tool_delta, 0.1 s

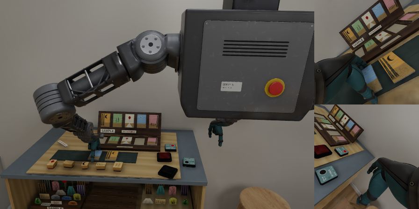R 307 529 1004, 0 100 -1, -30 1 95, 53, tips 15 0 124, 15 93 125, 6 44 74, -10 40 66. L -312 627 1005, -1 100 0, 2 0 -100, 91, tips 15 7 125, 24 -101 126, 6 -96 125, -10 -40 66. Base. Camera 652, 1 33 95, 100 -2 0

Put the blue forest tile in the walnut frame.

R500500500500500500501t500500500i500500500m500501500r500500500 L500501501499500500493t500493502i500503501m500504501r500500500 B500500500
